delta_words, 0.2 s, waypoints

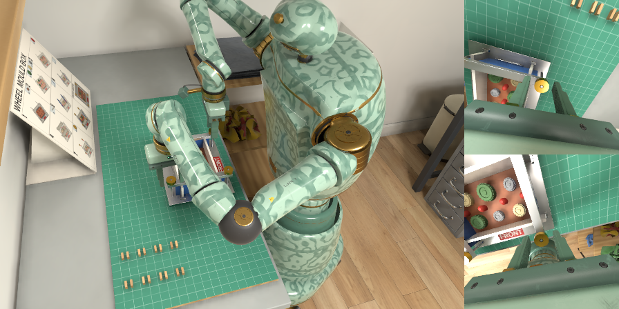R -12 774 890, 0 100 0, -25 0 97, 42. L -112 776 681, 1 100 0, -94 1 -33, 42. Base. Camera 867, 4 70 71, 100 -6 0

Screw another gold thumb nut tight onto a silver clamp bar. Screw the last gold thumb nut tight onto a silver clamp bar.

R up 1 near 1 ccw 30 L up 2 away 1 ccw 30 B500500500
